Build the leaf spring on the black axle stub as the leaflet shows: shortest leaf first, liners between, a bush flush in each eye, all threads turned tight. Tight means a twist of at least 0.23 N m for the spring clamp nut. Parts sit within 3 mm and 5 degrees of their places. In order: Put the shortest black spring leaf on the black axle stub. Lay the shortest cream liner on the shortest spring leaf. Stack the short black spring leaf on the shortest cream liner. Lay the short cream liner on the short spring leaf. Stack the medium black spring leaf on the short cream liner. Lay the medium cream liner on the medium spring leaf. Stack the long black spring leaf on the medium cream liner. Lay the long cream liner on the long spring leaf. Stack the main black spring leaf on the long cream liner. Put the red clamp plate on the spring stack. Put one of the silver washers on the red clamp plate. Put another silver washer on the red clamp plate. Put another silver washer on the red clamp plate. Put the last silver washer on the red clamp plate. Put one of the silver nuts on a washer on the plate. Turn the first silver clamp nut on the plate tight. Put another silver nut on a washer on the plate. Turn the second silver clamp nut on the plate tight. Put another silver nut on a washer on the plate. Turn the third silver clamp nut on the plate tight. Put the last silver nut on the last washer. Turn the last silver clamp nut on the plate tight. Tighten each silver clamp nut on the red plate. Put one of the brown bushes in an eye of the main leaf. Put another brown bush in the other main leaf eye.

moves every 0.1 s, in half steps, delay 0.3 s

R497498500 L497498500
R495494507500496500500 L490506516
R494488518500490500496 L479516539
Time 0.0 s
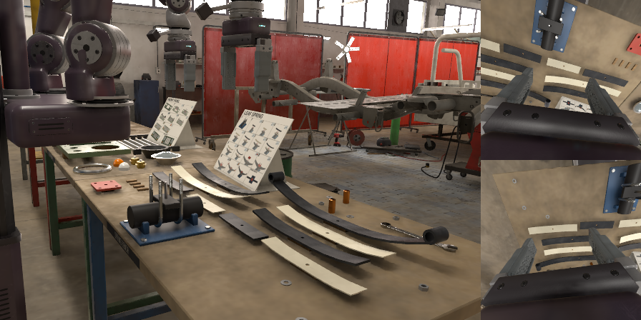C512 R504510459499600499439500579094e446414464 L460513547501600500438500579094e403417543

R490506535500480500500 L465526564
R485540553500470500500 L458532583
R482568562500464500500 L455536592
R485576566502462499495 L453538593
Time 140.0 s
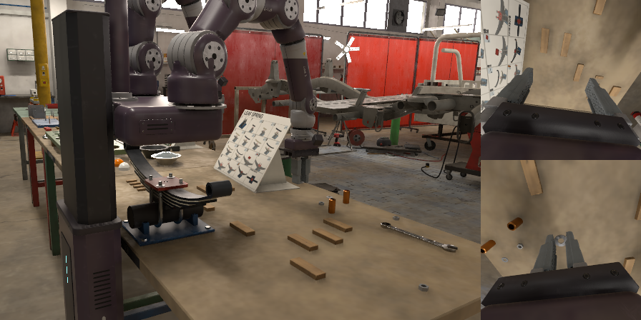C512 R545580552501600500415501447021e523460530 L473543625500600500415500447094e449430592

R397460494
R408466492
R428474493
R459484495498500501497
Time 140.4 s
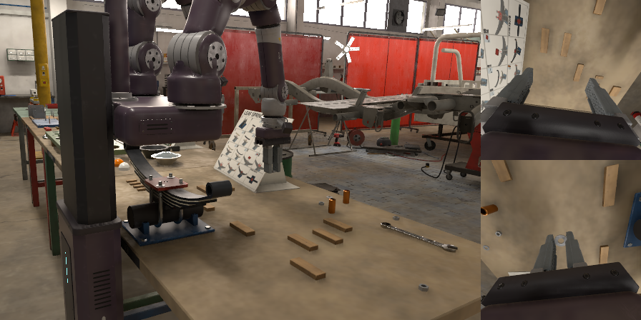C512 R524572551501600500415501447021e509449530 L473543625500600500415500447094e449430592

R485494497498500501497
R499498498500500503497
R499500498500500503497
R499498498500500500497
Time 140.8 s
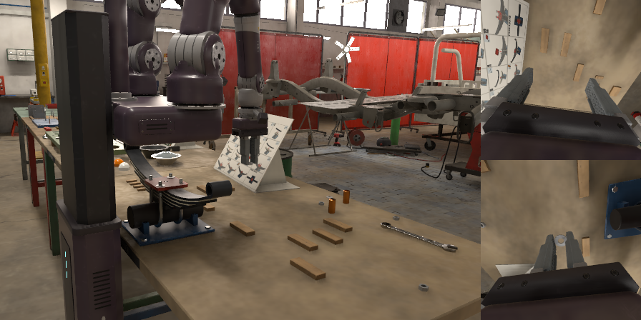C512 R509566550501600500416501447021e499443529 L472543625500600500415500447094e449430592

R499498498500500500497
R499498498500500500497 B499500500
R499498498500500500497 B493500500
R497498497500500500497 B481500500
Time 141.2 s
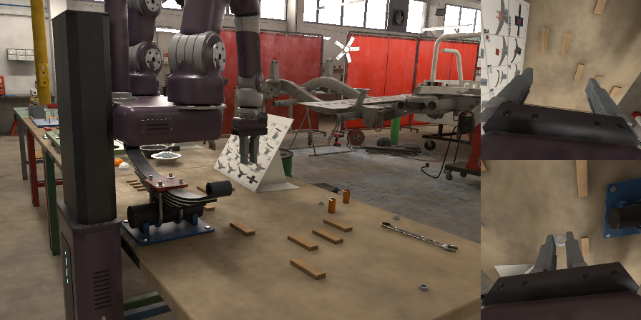C512 R509566551500600500415500447021e499443529 L473543625500600500415500447094e449430592

R495498494502500499497 B466500499
R491496492502500499497 B454500499
R491496492502500499497 B444500499
B438500499
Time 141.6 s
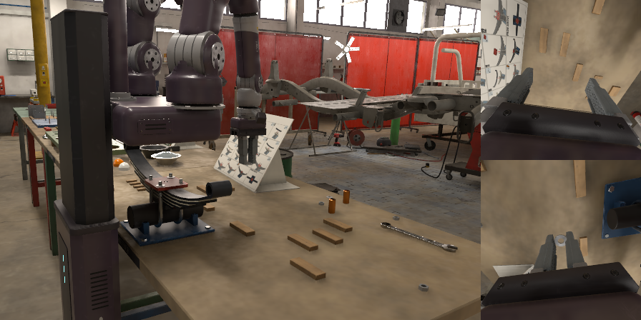C512 R506567549499600499415499447021e493442525 L470543623500600500415500447094e442429588

B435500499
B437500499
B443500500
B452500500
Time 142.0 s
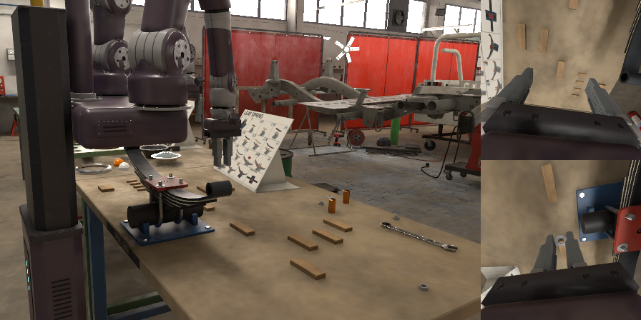C512 R485566535500600500415500447021e472443512 L448543610500600500415501447094e422429575

B462500500
B476500499
hold
hold
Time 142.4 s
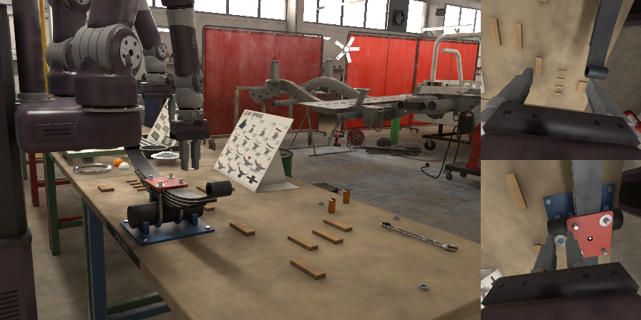C512 R467566524500600500415500447021e458443503 L431543599501600501415501447094e408430566

hold
hold
hold
R495496494
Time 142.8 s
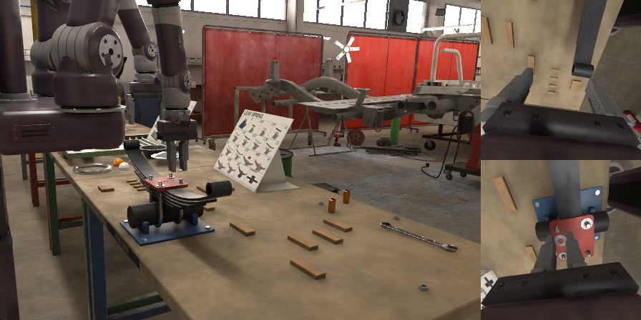C512 R462566521500600500415500447021e452443500 L426543596501600501415501448094e403430563

hold
hold
hold
hold
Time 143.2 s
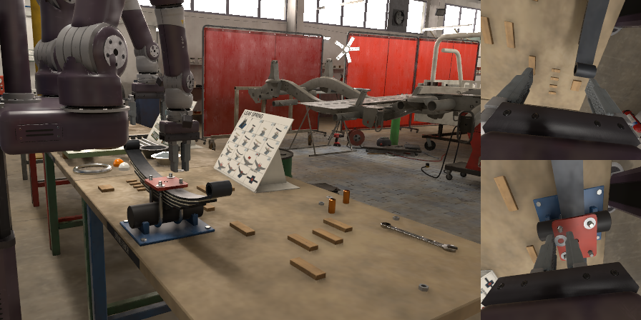C512 R463566521500600500415500447021e452443500 L426543596500600500415501448094e402430563

hold
hold
hold
hold
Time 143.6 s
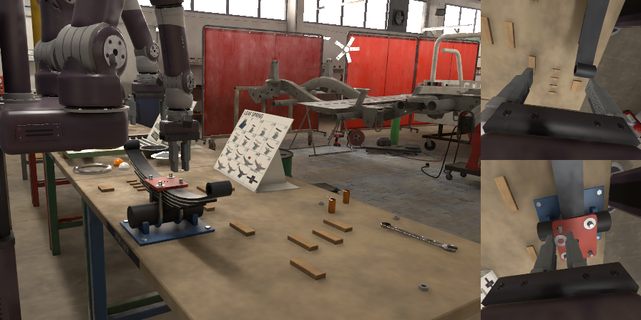C512 R463566521500600500415500447021e453443500 L427543596500600500415500448094e403430563

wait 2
R502508493
R504516489
R505518488500500500497
R505516490500500500497
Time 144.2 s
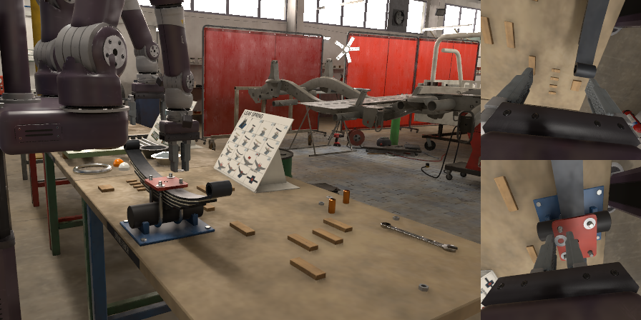C512 R463566521500600500415500447021e453443500 L427543596500600500415500448094e403430563

R502510493
hold
hold
hold
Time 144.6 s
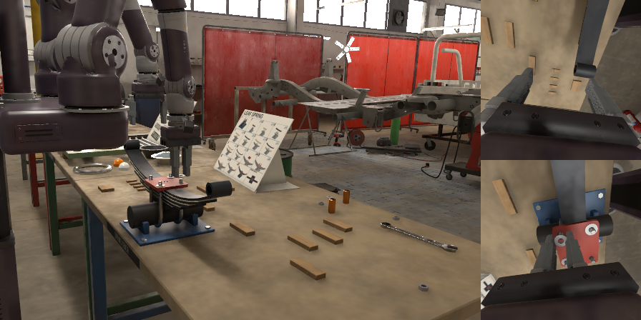C512 R464570519500600500415500447021e455445501 L427543596500600500415500448094e403430563

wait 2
R500502497
R500506497
R499510498
R499512498
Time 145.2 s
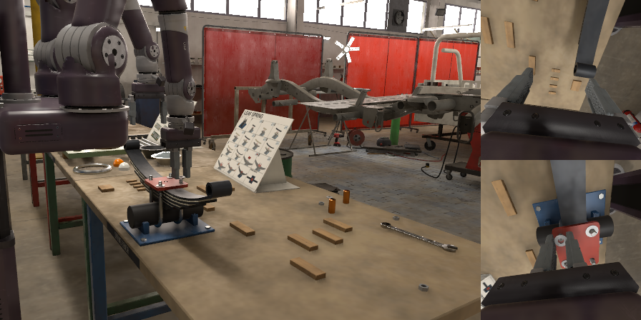C512 R464571519500600500415500447021e455446501 L427543596500600500415500448094e403430563

R499514498
R500512497
R500508497
hold
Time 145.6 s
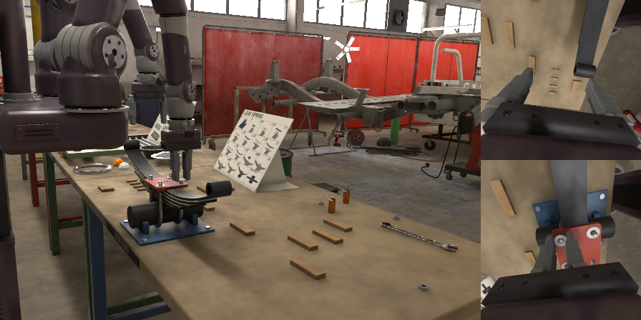C512 R464573519500600499415500447021e455448503 L427543596500600500415500448094e403430563

hold
hold
hold
R499498498500500500511
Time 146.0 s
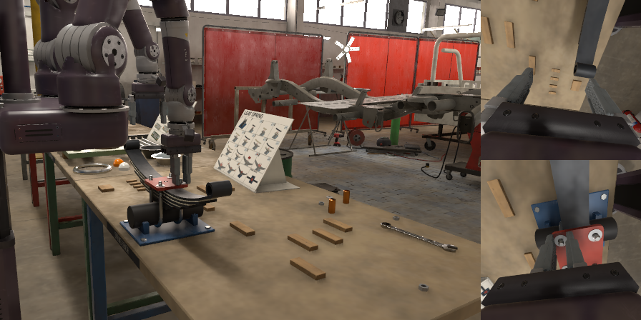C512 R464575519500600500415500447021e456449503 L427543596500600500415500448094e403430563

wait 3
R499496496 L500496497
R499474496 L510480499502506499500
R503450495 L523466502503512497494
R526442475 L542474506505522496500
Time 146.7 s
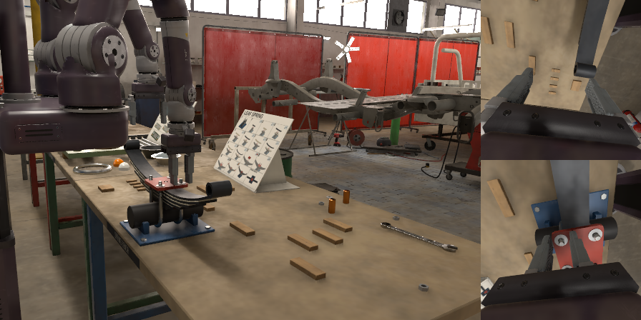C512 R464574519500600499415500447032e456449503 L427543596500600500415500448094e403430563

R553448452 L559492510507532496495
R573456438 L571504513507536496500
R579460432 L573506514509538495495
R578464428 L571506513508538493500
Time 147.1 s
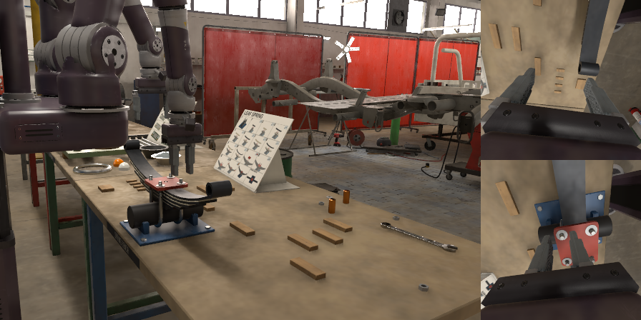C512 R467565516500600500415500447032e457441495 L433538597502600502409503458083e405429562

R571466423 L569504512508536493496
R566464417 L569502512508536493500
R561464414 L567504514509536495495
R557466409497500497500 L569506512509538495500
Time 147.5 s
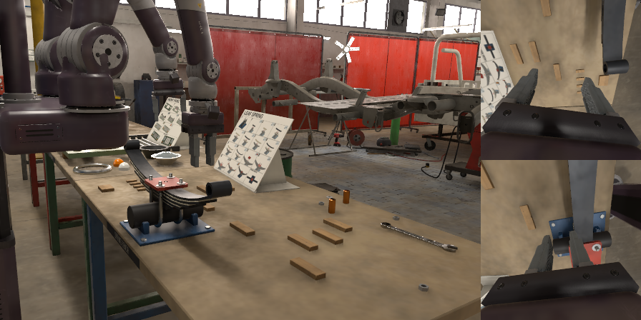C512 R483557503499600500415499447032e463435482 L448540600506600507402507483074e412432564

R552464408 L570506514510538494496
R550464407 L570504514510536494500
R548464411 L570504514510536494495
R541470425 L570504514509536495500
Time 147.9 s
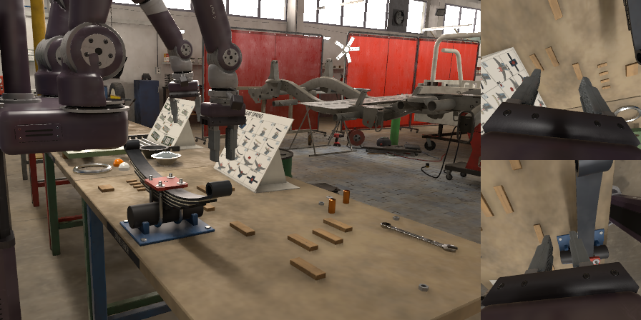C512 R494551488499600501415500447032e465431473 L460541603510599510401509506069e417436565

R533476443 L570504514512538495496
R520486467 L570506514512538495500
L568504515512536495495
L568504515512536495500
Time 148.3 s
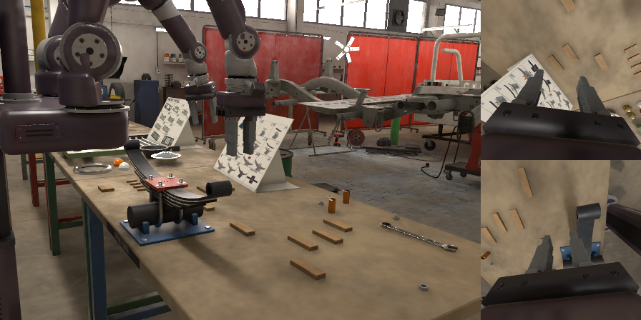C512 R503544471500600501415500447032e466428462 L475542606516598513406511532060e424441567

L568504515512536495496
L570506514513536497500
L570504514513536497495
L567504514513534497500
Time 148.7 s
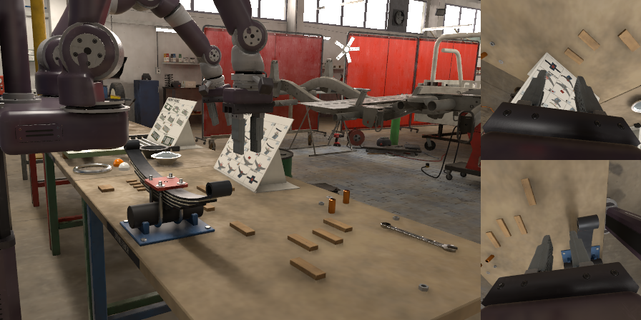C512 R506543467500600500415500447032e466428460 L490543608522596516418509557051e431447568

L567504514515534495500
L557504511512530495500
L542502509510522497500
L521500506506512498500
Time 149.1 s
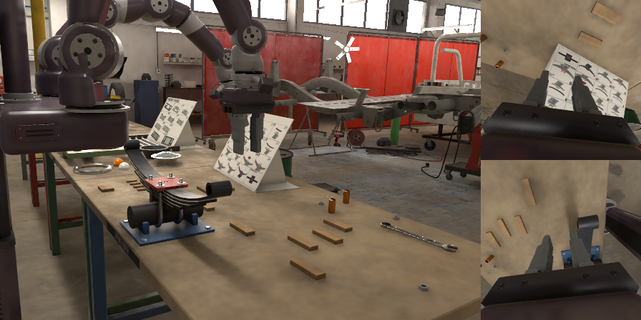C512 R506543467500600500415500447032e466428460 L505544611527595517435504576042e438455570

R496498498 L507498502503504497497
hold
L497498500
hold
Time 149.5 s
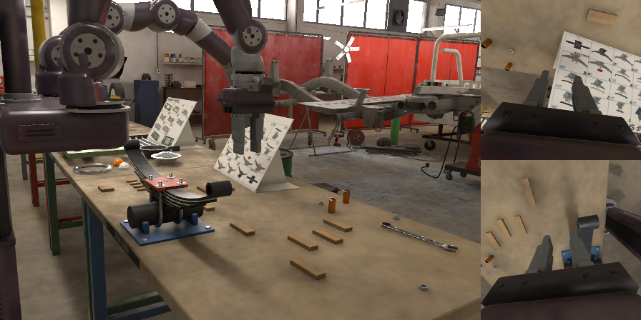C512 R506543467500600500415500447032e466428460 L514545613531593519448500586041e442461571

hold
hold
hold
R498498501
R497498503
